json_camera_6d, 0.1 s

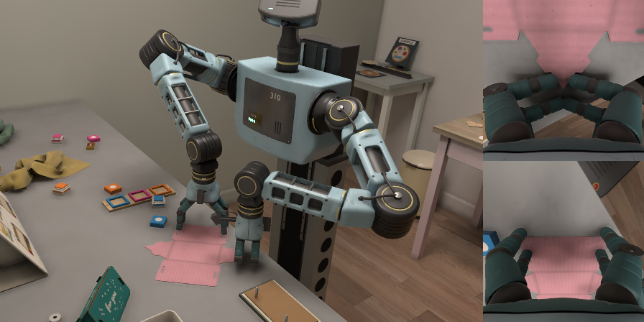R -102 165 1227, -5 90 44, 99 9 -7, 101, tips 19 -59 131, 19 59 131, -19 59 131, -19 -59 131. L 14 241 1130, -5 91 41, 9 -41 91, 11, tips 19 13 108, 19 -14 108, -19 -5 108, -19 6 108. Base. Camera 685, 5 -91 -42
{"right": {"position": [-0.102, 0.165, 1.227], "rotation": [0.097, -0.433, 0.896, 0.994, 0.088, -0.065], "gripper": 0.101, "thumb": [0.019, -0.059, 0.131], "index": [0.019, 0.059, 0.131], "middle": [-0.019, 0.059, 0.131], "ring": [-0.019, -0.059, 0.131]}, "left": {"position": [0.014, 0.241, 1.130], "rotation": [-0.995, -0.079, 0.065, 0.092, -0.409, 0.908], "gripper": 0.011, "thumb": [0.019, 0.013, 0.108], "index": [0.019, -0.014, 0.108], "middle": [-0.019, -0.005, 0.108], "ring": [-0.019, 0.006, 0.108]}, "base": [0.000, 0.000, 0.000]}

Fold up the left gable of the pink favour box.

{"right": {"position": [-0.102, 0.171, 1.229], "rotation": [0.098, -0.446, 0.890, 0.994, 0.088, -0.065], "gripper": 0.102, "thumb": [0.019, -0.059, 0.131], "index": [0.019, 0.059, 0.131], "middle": [-0.019, 0.059, 0.131], "ring": [-0.019, -0.058, 0.132]}, "left": {"position": [0.014, 0.233, 1.126], "rotation": [-0.994, -0.087, 0.071, 0.101, -0.411, 0.906], "gripper": 0.000, "thumb": [0.019, 0.010, 0.107], "index": [0.019, -0.009, 0.105], "middle": [-0.019, -0.002, 0.105], "ring": [-0.019, 0.003, 0.105]}, "base": [0.000, 0.000, 0.000]}
